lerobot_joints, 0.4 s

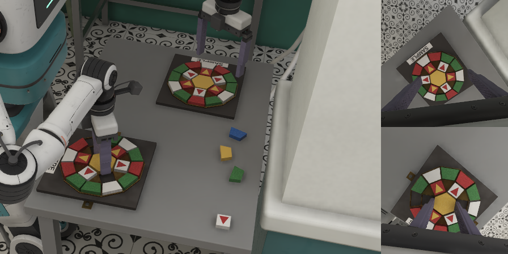R joints 63 52 -77 134 -108 95 49, 308 -181 880, 0 0 -100, 51 -86 0, 56. L joints 98 35 -103 84 98 -83 -73, 529 201 949, 0 0 -100, 87 -50 0, 128. Torso joints 383. Base. Camera 617 -1110 1896, -8 73 -68, 98 18 8
{"right_j1.pos": 62.8, "right_j2.pos": 51.8, "right_j3.pos": -76.8, "right_j4.pos": 134.4, "right_j5.pos": -107.9, "right_j6.pos": 95.2, "right_j7.pos": 49.4, "right_grip.pos": 44, "left_j1.pos": 98.4, "left_j2.pos": 35.3, "left_j3.pos": -102.9, "left_j4.pos": 83.6, "left_j5.pos": 97.7, "left_j6.pos": -83.1, "left_j7.pos": -72.9, "left_grip.pos": 100, "t1.pos": 382.9, "forward.pos": 0.0, "left.pos": 0.0, "turn_left.pos": 0.0}

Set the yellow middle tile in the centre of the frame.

{"right_j1.pos": 62.7, "right_j2.pos": 51.9, "right_j3.pos": -76.7, "right_j4.pos": 134.6, "right_j5.pos": -107.9, "right_j6.pos": 95.0, "right_j7.pos": 49.3, "right_grip.pos": 55, "left_j1.pos": 98.5, "left_j2.pos": 35.3, "left_j3.pos": -102.9, "left_j4.pos": 83.6, "left_j5.pos": 97.7, "left_j6.pos": -83.2, "left_j7.pos": -72.9, "left_grip.pos": 100, "t1.pos": 382.8, "forward.pos": 0.0, "left.pos": 0.0, "turn_left.pos": 0.0}
